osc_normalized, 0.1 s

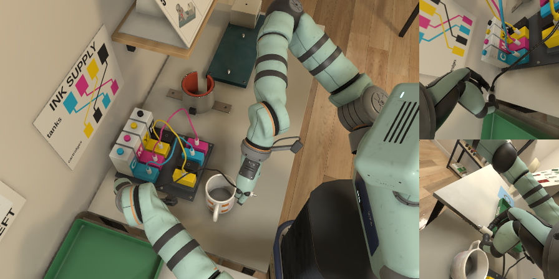R 422 -36 990, 3 0 -100, 45 89 2, 2, tips 15 28 90, 15 48 92, 6 38 55. L 717 -36 925, 22 13 -97, -53 85 -1, 3, tips 15 -28 90, 16 -48 92, 6 -38 55. Base. Camera 500 254 1739, 0 -50 -87, -100 -1 0

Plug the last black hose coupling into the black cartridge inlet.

[0.027, -0.117, 0.054, -0.037, -0.084, 0.055, 1.00, 0.001, 0.006, 0.000, 0.000, 0.000, 0.000, 0.000, 0.000, 0.000, -0.033, -0.011, 0.063, -0.051, 0.074, 0.063, 1.00, 0.000, 0.000, 0.000, 0.000, 0.000, 0.000, 0.000, 0.000, 0.000, 0.000, 0.000, 0.000]
